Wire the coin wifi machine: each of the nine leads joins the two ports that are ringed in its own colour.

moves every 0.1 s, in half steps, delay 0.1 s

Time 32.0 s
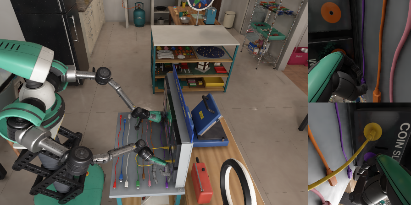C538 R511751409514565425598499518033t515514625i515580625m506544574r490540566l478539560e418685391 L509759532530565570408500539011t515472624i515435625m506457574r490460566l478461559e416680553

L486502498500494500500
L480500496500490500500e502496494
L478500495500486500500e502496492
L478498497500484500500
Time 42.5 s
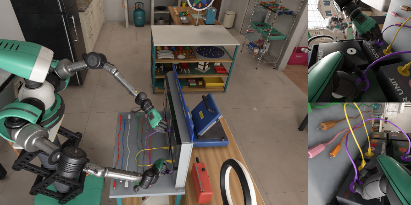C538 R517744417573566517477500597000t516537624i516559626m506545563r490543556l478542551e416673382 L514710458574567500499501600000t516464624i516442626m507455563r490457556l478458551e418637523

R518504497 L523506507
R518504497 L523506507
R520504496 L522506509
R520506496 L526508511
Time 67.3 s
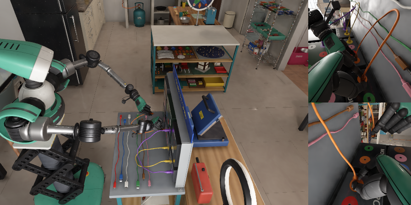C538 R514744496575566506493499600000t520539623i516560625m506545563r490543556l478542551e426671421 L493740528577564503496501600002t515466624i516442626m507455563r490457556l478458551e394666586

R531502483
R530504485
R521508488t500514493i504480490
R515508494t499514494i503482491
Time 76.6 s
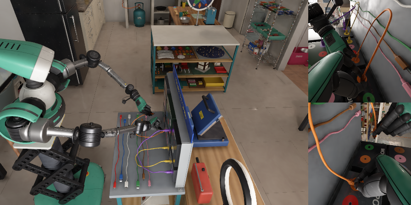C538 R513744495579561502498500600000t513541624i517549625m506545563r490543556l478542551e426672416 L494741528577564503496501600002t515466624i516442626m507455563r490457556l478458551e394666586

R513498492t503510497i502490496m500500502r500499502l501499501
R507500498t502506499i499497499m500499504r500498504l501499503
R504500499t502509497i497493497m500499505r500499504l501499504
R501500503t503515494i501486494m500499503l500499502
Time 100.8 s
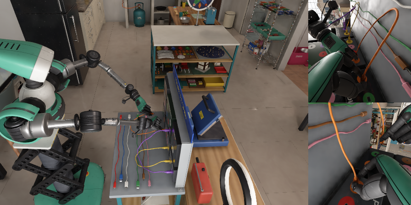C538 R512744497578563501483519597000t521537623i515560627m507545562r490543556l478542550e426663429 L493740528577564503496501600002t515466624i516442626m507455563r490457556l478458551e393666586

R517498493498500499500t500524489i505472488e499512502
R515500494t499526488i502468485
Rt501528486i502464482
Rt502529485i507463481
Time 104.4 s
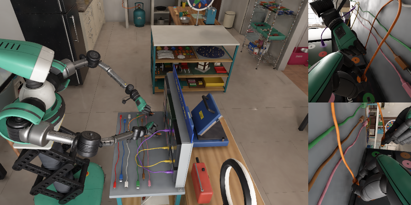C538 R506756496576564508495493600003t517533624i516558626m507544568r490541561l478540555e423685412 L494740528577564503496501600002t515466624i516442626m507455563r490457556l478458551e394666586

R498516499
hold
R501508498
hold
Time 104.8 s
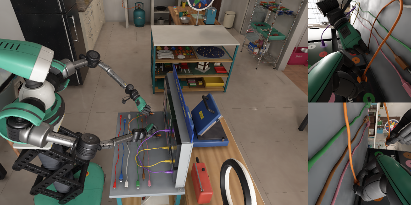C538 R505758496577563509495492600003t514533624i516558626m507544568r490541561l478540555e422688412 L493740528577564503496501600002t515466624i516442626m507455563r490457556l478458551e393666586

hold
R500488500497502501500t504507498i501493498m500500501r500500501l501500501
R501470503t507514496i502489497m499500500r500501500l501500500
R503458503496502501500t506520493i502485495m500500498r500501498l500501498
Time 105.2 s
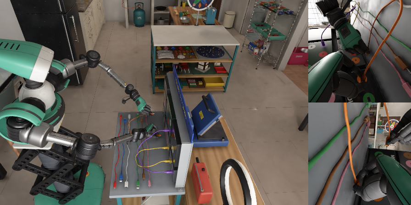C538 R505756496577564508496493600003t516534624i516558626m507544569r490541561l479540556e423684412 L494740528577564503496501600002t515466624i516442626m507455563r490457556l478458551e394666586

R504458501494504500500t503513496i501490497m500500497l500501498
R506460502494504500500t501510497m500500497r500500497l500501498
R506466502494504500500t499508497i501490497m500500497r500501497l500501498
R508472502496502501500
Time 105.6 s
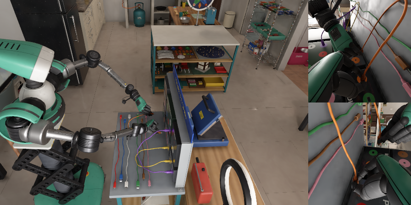C538 R506748496577564503498497600000t520536624i515559627m506544566r490542558l478541553e426673414 L494740528577564503496501600002t515466624i516442626m507455563r490457556l478458551e394666586

R508478502497502501500m500501498l500501498
R506488502
hold
hold
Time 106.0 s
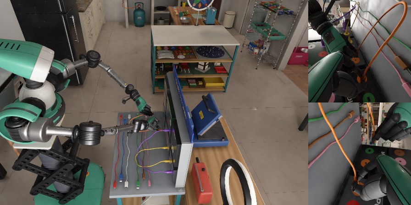C538 R508745497577564501499499600002t520536624i515559627m506545564r490543557l478542551e426669416 L494740528577564503496501600002t515466624i516442626m507455563r490457556l478458551e394666586

R500498500
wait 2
R501498496499486502500
R504496495499474502500
R505494491499470502500t500510497m500500499r499501499
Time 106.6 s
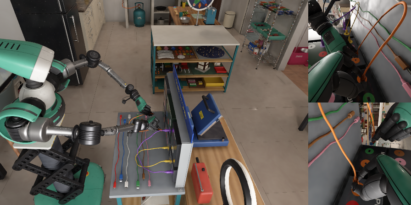C538 R508744497576565506493499600002t520536624i515559627m506545564r490543557l478542551e426670415 L494740528577564503496501600002t515466624i516442626m507455563r490457556l478458551e393666586

R504494493499472504500t499509497
R503496497499482502500
hold
R497500501500498500500
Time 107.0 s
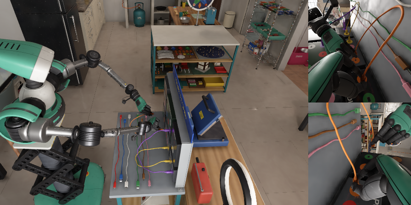C538 R509744496573566518477500597002t520536624i515559627m506545563r490543556l478542551e426670415 L494740528577564503496501600002t515466624i516442626m507455563r490457556l478458551e393666586

hold
hold
R507500498
R511502497
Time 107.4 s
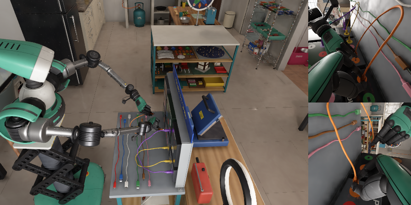C538 R509743496573566518476500597002t519536624i515559627m506545563r489543556l478542551e426670415 L494740528577564503496501600002t515466624i516442626m507455563r490457556l478458551e394666586

R511502499501500498500
R508500501
R508498501
R508498501
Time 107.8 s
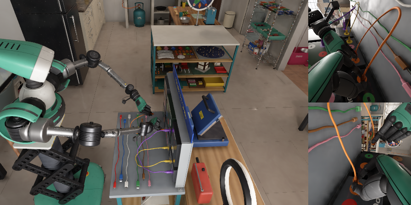C538 R511744496574565518476500597002t520536624i515559627m506545563r489543556l478542551e426672417 L494740528577564503496501600002t515466624i516442626m507455563r490457556l478458551e394666586

R508498501
R509498499t500510497
R509500499500500500500t500513496i502488496
Rt499514495i502487496
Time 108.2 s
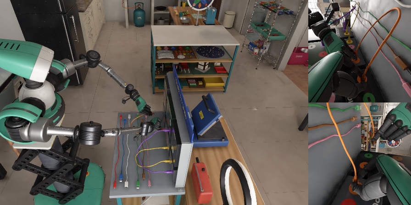C538 R512744497573565519476500597000t521537623i515559627m506545563r489543556l478542551e426673419 L494740528577564503496501600002t515466624i516442626m507455563r490457556l478458551e393666586

Rt499515495i503484495
Rt499516494i503481493
Rt499517493i504479492
R503500497t498514494
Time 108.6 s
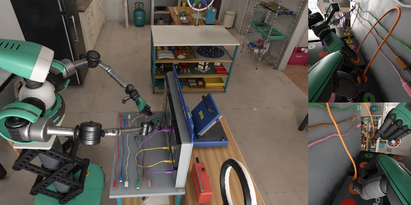C538 R512744497573565519476500597000t522539623i515560627m506545563r489543556l478542551e426673419 L494740528577564503496501600002t515466624i516442626m507455563r490457556l478458551e393666586

R489500496500498500500t498513495i503481493
R472500497499492502500t498512496i502482494
R463512496499490502500t498510496i501486495
R467524498499488502500t497505498i502490497
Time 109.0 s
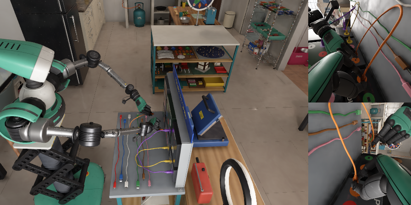C538 R508745496572566522472500596000t521537623i516560627m506545563r489543556l478542551e426672414 L494740528577564503496501600002t515466624i516442626m507455563r490457556l478458551e394666586

R480540498501488503500t496504499i501491498m500500501r500499500
R494550498501490503500r500499501l501499501
R498548499m500500502r500499502l501499502
R497534501
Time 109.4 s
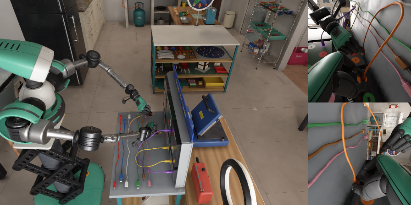C538 R505754496569567527465499594002t518535624i516559627m507545564r490542557l478541552e425680416 L494740528577564503496501600002t515466624i516442626m507455563r490457556l478458551e394666586

R498518499
R500510500t500505498i501494498
Rt500502499i500498499
Rt500499500i500501500
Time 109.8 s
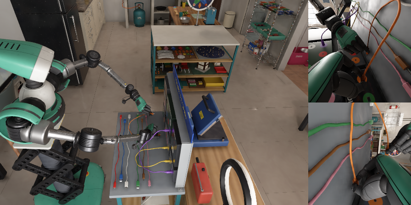C538 R505757496569567527465499594003t518534624i516559627m507545565r490542558l478541553e424682418 L494740528577564503496501600002t515466624i516442626m507455563r490457556l478458551e393666586

Rt500499500i500501500
Rt500498500i500502500
Rt500498500i500502500
Rt500495500i499506499
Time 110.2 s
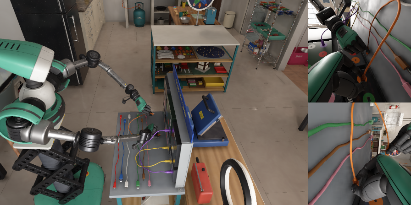C538 R505757496569567527465499594006t517532624i516561627m507545565r490542558l478541553e424682418 L494740528577564503496501600002t515466624i516442626m507455563r490457556l478458551e393666586

Rt499495500i499507499m500498504r500500502l500499502
Rt498497500i499505499m500500504r500501504
Rt498500500i500501499m500501504r500498506l501497503
Ri500499500m500501504l501498503
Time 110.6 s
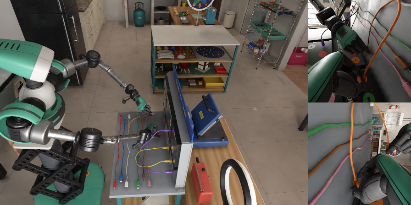C538 R505757496569567527465499594013t516528624i515567625m507544569r490542562l478539555e424682418 L494740528577564503496501600002t515466624i516442626m507455563r490457556l478458551e394666586

Rm500500502r500498503
R498496499m500500502r500500502l500500502
R499492502500508500500m500500502
R499486502499520497500r500500501
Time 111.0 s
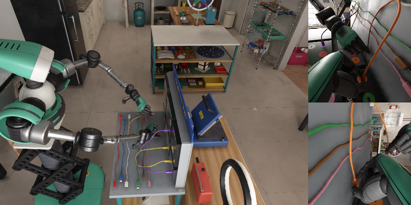C538 R505756496570567525467499594012t515529624i515566626m507545572r490541565l479538558e424681417 L494740528577564503496501600002t515466624i516442626m507455563r490457556l478458551e394666586

R494486504499528496500l500501501
R490488505499532496500m499499501
R490492505501530496500
R492496504501526496500m500499501l501500501
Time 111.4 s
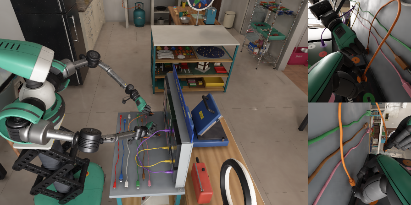C538 R504754496576565509488500599011t515529624i515566626m506544573r490540566l478539559e425678413 L494740528577564503496501600002t515466624i516442626m507455563r490457556l478458551e393666586

R497498503501516498500m500500501
hold
R500500500
hold
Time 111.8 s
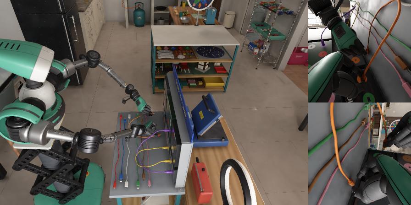C538 R504754497576564504495499600011t515529624i515565626m506544574r490540566l479539559e425679413 L494740528577564503496501600002t515466624i516442626m507455563r490457556l478458551e394666586

hold
R501502498500488500500
R502504494500474500500
R503506490498468499500
R501506492500470500500
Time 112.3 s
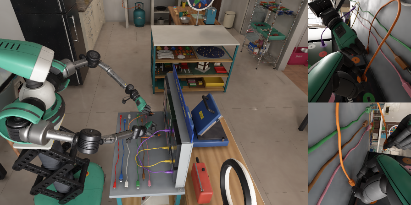C538 R504755496576564513483500599011t515529624i515565626m506544574r490540566l479539559e424680412 L494740528577564503496501600002t515466624i516442626m507455563r490457556l478458551e394666586

R499510496500478500500
R501514496500488500500
R500514500
R500510500t500502500i500496500
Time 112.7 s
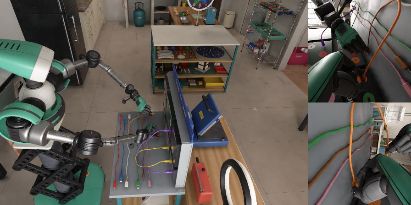C538 R504757496573564523470500595011t515529624i515565626m506544574r490540566l479539559e424683414 L494740528577564503496501600002t515466624i516442626m507455563r490457556l478458551e393666586

Rt499504500i500494500
R500504500t500504500
R501504498t500504500i501493499
Rt500504500i501492499
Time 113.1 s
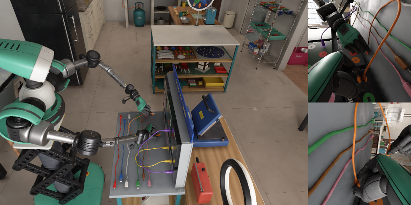C538 R504758496573564523470500595006t515532624i515562626m506544574r490540566l479539559e423683414 L494740528577564503496501600002t515466624i516442626m507455563r490457556l478458551e393666586

Rt500504500
Rt500499500i501492499
Rt500504499i501493498
Rt501509497i502489496m500500497r500500498l500501498
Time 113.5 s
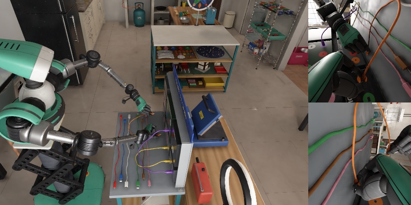C538 R504758496573564523470499595004t515533625i515559627m506544574r490540566l479539559e423684414 L494740528577564503496501600002t515466624i516442626m507455563r490457556l478458551e393666586

Rt502514495i503486494r500500497l501500497
Rt502513496m500500497l501500497
R501502498t502514496i503483494m500500497r500500497l501500497
R500488500500506500500t502516495i504480493m500500497r500500497
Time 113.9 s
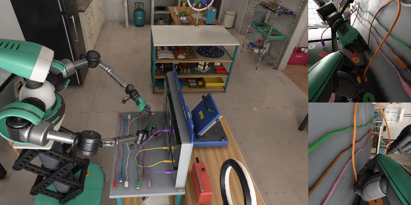C538 R504758496573564523470499595001t515536624i516559626m506544571r490540563l479539556e423683414 L494740528577564503496501600002t515466624i516442626m507455563r490457556l478458551e394666586

R501472503500514500500t502517494i504479492m500500497l500500498
R503460505500520500500t501515495i501483494m500500497r500500497l500500498
R504458506498522499500t502510497i496489496m500500497l500501498
R507462504497522501500t505508498i496491497m500500497r500501497l500501498
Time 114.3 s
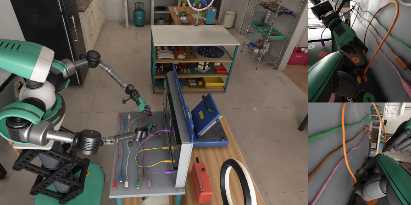C538 R504752496575564516480499598001t512535624i519558626m506544567r490540560l479539554e425677412 L494740528577564503496501600002t515466624i516442626m507455563r490457556l478458551e394666586

R510466503499520502500m500500497
R510472503500516500500i502491497r500501498l500501499
R510478501500512500500t501509497i501491497m500501498r500501499l500501499
R506486500
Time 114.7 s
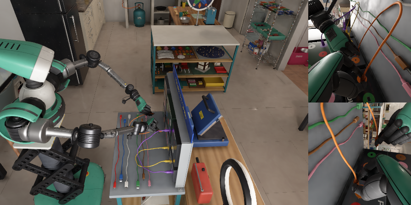C538 R506746496576564505494500600002t517534624i516558626m506544564r490541557l478541552e426670414 L494740528577564503496501600002t515466624i516442626m507455563r490457556l478458551e393666586

R502494501500502500500
Rr499501499l500501500
R500500500
hold
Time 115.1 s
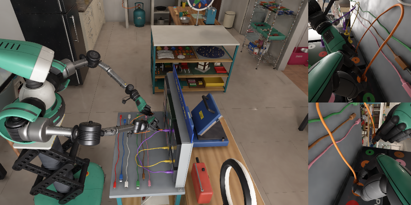C538 R507744496576565504495500600003t517534624i516558626m506545563r490542556l478542551e427669415 L494740528577564503496501600002t515466624i516442626m507455563r490457556l478458551e393666586

R506498500501492498500
R512498502501486496500
R515498501501488498500
R511500499
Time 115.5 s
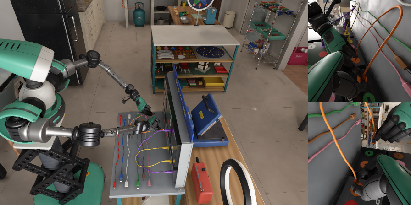C538 R509744497577563509489500599003t517534624i516558626m506545563r489542556l478542551e426671415 L494740528577564503496501600002t515466624i516442626m507455563r490457556l478458551e393666586

R508498501
R506500500
R508498501
R509498499t499510497i502490496r500501499
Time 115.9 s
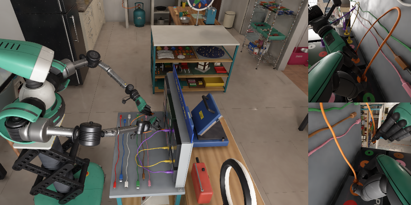C538 R510744497576564510488500599003t517534624i516558626m506545563r489542556l478542551e426671417 L494740528577564503496501600002t515466624i516442626m507455563r490457556l478458551e393666586

R509498499t498512497i502488496
Rt498513496i502486495
Rt498515495i502484494
Rt498516494i503482493
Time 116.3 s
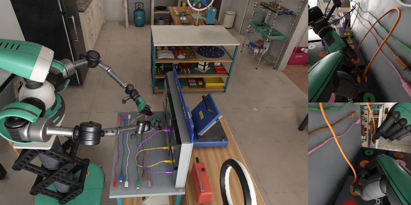C538 R511744497576564510488500599002t517535624i516558626m506545563r490543556l478542551e426671417 L494740528577564503496501600002t515466624i516442626m507455563r490457556l478458551e393666586

Rt499521491i504477490
R509498497t501530486i507468484
R513498494t501531485i506467482
R513500494
R515500492
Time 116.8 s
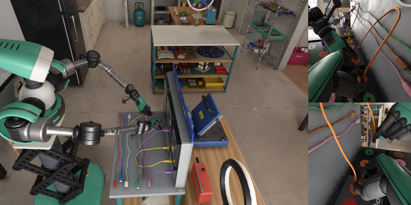C538 R511744497576564510487500599000t517536623i516558626m506545563r490543556l478542551e426672417 L493740528577564503496501600002t515466624i516442626m507455563r490457556l478458551e393666586

R518498491
R520498492
R520498492
R522498490
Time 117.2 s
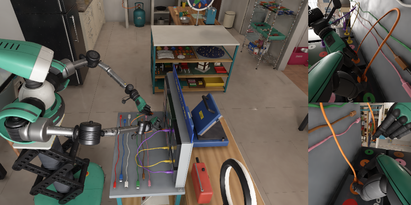C538 R512744497576564510487499599000t518537623i517558626m506545563r490543556l478542551e426672418 L493740528577564503496501600002t515466624i516442626m507455563r490457556l478458551e393666586

hold
hold
R521498488t499529486
hold
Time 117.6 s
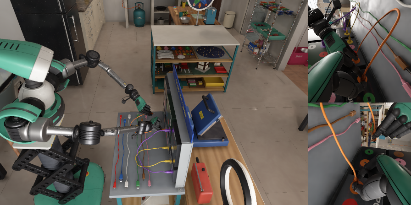C538 R512744497576564511487499599000t518537623i517558626m506545563r490543556l478542551e426672418 L493740528577564503496501600002t515466624i516442626m507455563r490457556l478458551e393666586

R523498488
R523498487
Rt502530486i506466482
hold
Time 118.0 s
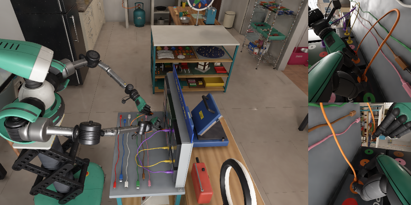C538 R512744496576564511486499599000t518537623i517558626m506545563r490543556l478542551e426672418 L493740528577564503496501600002t515466624i516442626m507455563r490457556l478458551e393666586

hold
R525498489
R525498487
hold
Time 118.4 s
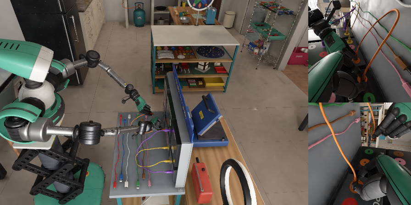C538 R512744496576564511486499599000t520537623i516558626m506545563r490543556l478542551e426672418 L493740528577564503496501600002t515466624i516442626m507455563r490457556l478458551e393666586

R525500487
hold
hold
hold
